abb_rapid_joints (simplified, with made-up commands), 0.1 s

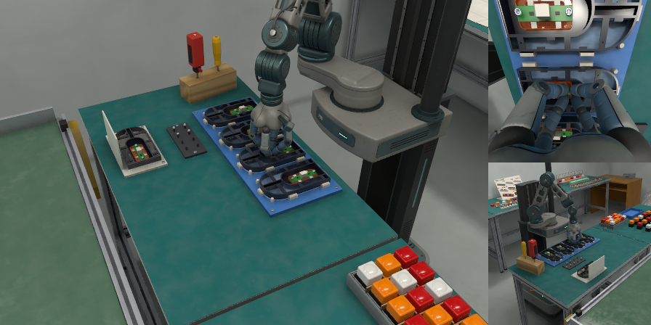R joints 75 -107 18 131 0 31 79, 352 -4 842, 0 0 -100, 68 -73 0, 12, tips 0 -15 157, 15 0 157, 0 15 158, -15 0 158. Torso joints 580. Base. Camera 936 941 1675, -37 -69 -62, -88 47 -1
MoveAbsJ [75.0,-106.9,17.8,131.1,-0.1,30.8,79.2], v10, fine, tool0;
g_MoveTo 11.8;
Set_thumb [0.0,-15.5,157.5];
Set_index [15.3,0.0,157.0];
Set_middle [0.0,15.3,157.7];
Set_ring [-15.4,0.0,157.5];
Set_torso [580.5];
Set_base [0.0,0.0,0.0];

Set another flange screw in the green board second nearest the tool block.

MoveAbsJ [74.9,-106.5,15.7,130.9,-0.1,33.2,78.8], v100, fine, tool0;
g_MoveTo 15.5;
Set_thumb [0.0,-17.5,157.5];
Set_index [17.3,0.0,158.0];
Set_middle [0.0,17.3,157.7];
Set_ring [-17.3,0.0,157.5];
Set_base [-0.2,0.0,0.0];
